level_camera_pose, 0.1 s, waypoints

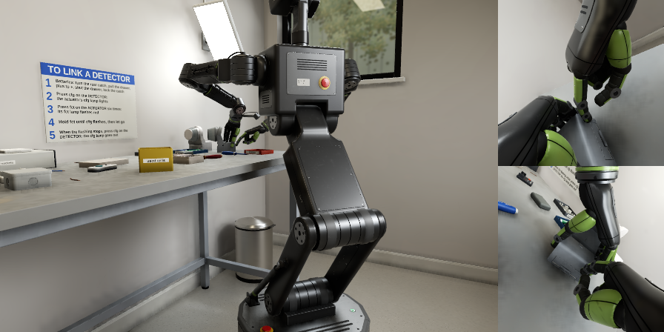R -6 121 1851, -29 96 -2, -95 -29 -7, 0, tips 33 78 94, 29 112 120, 6 40 64, -10 37 59, -22 37 54. L -89 102 1803, -23 97 -1, 7 1 -100, 76, tips 14 -1 126, 20 -92 126, 4 -92 125, -13 -92 122, -27 -92 108. Base. Camera 988, 0 12 99, 100 1 0
R499530713471596498405471493000t500500500i500500500m500500500r500500500l500500500 L478526701477597499507501400076t500500500i500500500m500500500r500500500l500500500 B500500500

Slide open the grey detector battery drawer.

R502529708484599499402484492000i499500500l500500501 L478527700478598497506499400060t499462498i500520500m500514499r501509500
